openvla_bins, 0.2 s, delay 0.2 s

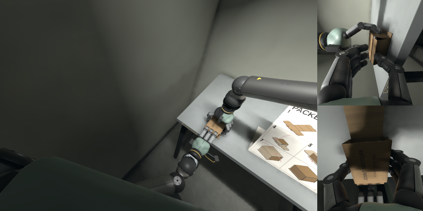R 335 113 742, 1 63 78, 75 51 -42, 80, tips 0 -52 145, 23 45 147, 0 45 147, -23 45 146. L 275 146 689, 66 -52 54, -6 68 73, 14, tips 0 19 147, 23 -13 146, 0 -13 146, -23 -13 146. Base. Camera 687, 0 -63 -78

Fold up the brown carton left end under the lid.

128 128 128 128 128 128 131 128 128 128 128 128 128 128 128 128 128 128 128 129 126 130 129 129 127 22 128 126 127 128 128 128 128 128 128 128 128 128 128 128 128
